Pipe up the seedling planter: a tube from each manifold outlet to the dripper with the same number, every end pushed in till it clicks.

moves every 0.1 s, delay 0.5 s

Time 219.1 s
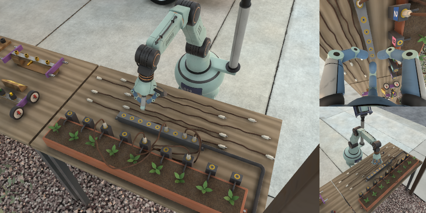C549 R480715436489599494409487461023t500481633i517510632m483510632e527655516

R560508509502512489500
R559510510501512489500
R559511510501511489500
R558511509501511489500
R560512510500512489500
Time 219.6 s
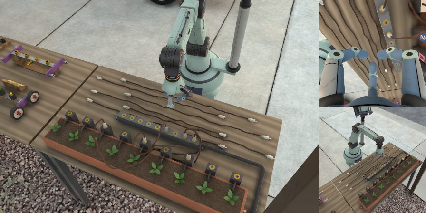C549 R513717440506600501402506480023t500481633i516510632m483510632e535650522

R558511510499511489500
R559512510499511489500
R558513509499512489500
R558513509498512489500
R555517509498511490500
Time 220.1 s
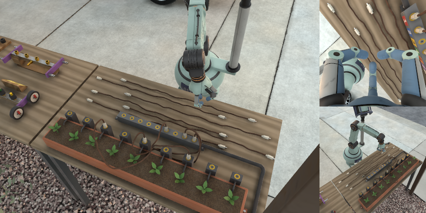C549 R546722444525597500403525502023t500481633i516510632m483510632e539646529

R550522508497510490500
R539528504497509491500
R526531501498508493500
R516531499498506494500
R508527498498504496500
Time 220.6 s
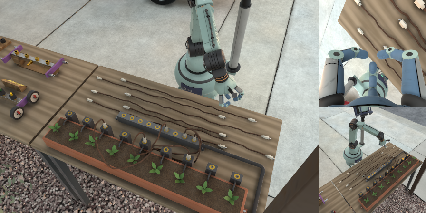C549 R579728448542590490412543521023t500481633i517510632m483510632e542644536

R504521499499503498500
R502515499
R501507500
hold
R500500500
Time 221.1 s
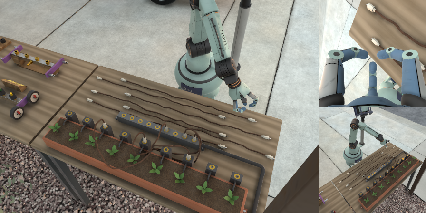C549 R598743449551583479423556531023t500481633i516510632m483510632e543645532

hold
hold
hold
R503506498
R507512496500499499500
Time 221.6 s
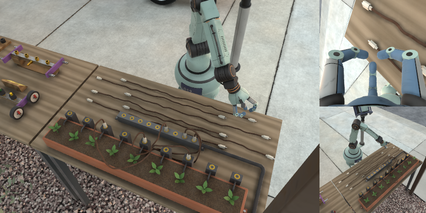C549 R599749449552582477425557533023t500481633i516510632m483510632e544646529

R510517495500498499500
R511519495500498500500
R512518495500498500500
R511516495
R506513497
R501509500
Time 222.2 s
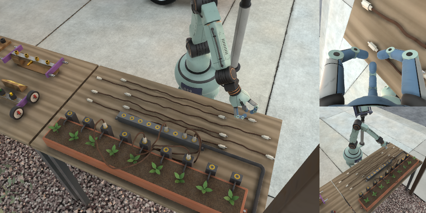C549 R601753447553582478425558532023t500481633i516510632m483510632e545647526

R499504500
Ri500501501
R500502500m501501501
hold
Rt500505500i496499501m504499501
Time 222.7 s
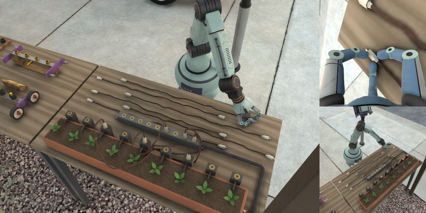C549 R606762445554582479424558530023t500481633i516509632m483510632e549651517

hold
Rt500505500i495499500m505499500
Rt500499500i495499500m505498500
Rt500499500i495498500m501501500
Rt500501499i498499499m502499498
Rt500504498i495499496m505498496
hold
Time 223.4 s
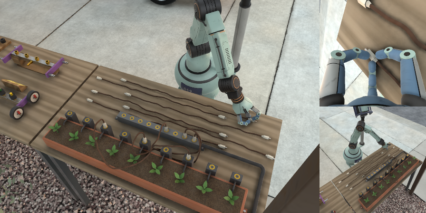C549 R606762445554582479424558530016t500484633i514507633m485507633e549651517

Rm506498497
R500499500i497499498
R500496500
R500491500i496498498
R500487500i494498497m506498496
R500485500t500503499i493497496m507497496
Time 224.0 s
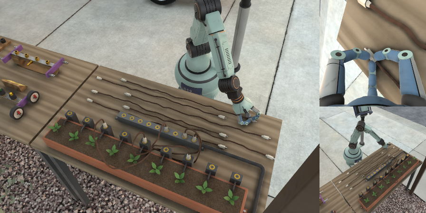C549 R606762445554582479424558530013t500485632i511506632m486507632e549651517

R500486500
R500490500t500504499i492496495m508496495
Ri491496494
Rt500501500i494498496m506498496
Rt500503499i494497496m507497496
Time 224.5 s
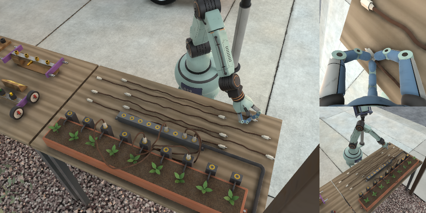C549 R606758445554582479424558530010t500487631i511506632m488506632e548650519

hold
R500499500
R499492499500498501500
R498482499500496502500
R494473498501490504500
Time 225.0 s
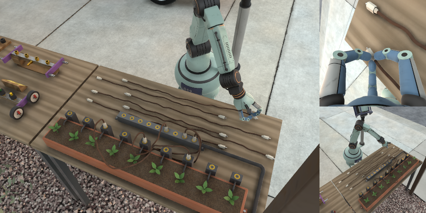C549 R606754445554582479424558530009t500488631i511506633m488506633e547649522

R490465497502484506500
R486461496502480509500i493496495
R484457495501477510500t500503499i492496495m508496495
R484458496500476510500t500504498i491496494m509496494
R484458496500476511500
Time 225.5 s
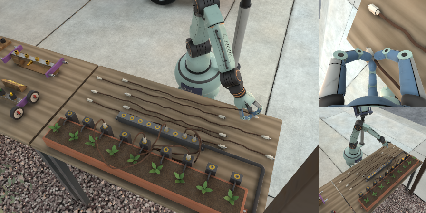C549 R605751445553582480423557528009t500489631i511506633m488506633e547648523

R485458496499476511500
R486460495498476510500i491495494
R487464495497475509500
R487466494496475508500
R488468494496475508500
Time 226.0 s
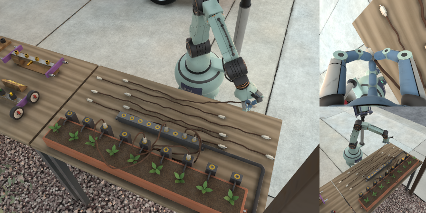C549 R597729444543590500410543497009t500489631i511506633m488506633e547648523

R488471494495475508500
R489475493495476507500
R489476492494476506500
R489479491494476505500t500502500m506497497
R489481491494475504500
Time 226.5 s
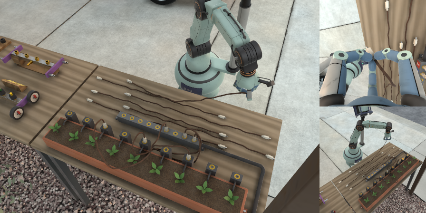C549 R589708442522597511415525454007t500490630i511506634m489505633e550650518

R489483491493476503500t500501503i498499502m501499503
R494490494495485502500t500501503m502499502
Rt500502502i497499501m503498501
Ri498500499m501499499
Rt500502499i496498497m504498498
